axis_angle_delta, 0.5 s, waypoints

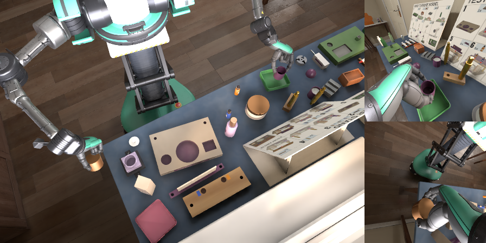R 540 -296 116, 46 -7 -89, -82 36 -45, 51, tips 15 13 124, 24 79 125, 6 80 125, -10 43 56, -22 41 51. L 388 556 86, 48 -11 -87, -21 -98 0, 24, tips 15 -19 124, 14 -71 125, 7 -45 63, -10 -42 56, -22 -41 51. Base. Camera 902 -12 1026, -40 8 -91, 30 95 -5

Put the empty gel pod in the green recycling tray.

right position: 0.1 0.0 0.0; gripper: 3.6; thumb: -0.1 2.0 -0.3; index: -0.1 -1.0 -0.1; middle: 0.1 -1.1 -0.3; ring: 0.0 0.0 0.0; little: 0.1 -0.1 0.1
left position: 0.0 -0.1 -1.1; gripper: 1.0; thumb: 0.1 -1.7 -0.3; index: 0.3 1.8 -0.4; middle: 0.0 0.0 0.0; ring: 0.1 0.1 0.1; little: 0.1 0.0 0.0
base: 0.0 0.0 0.0
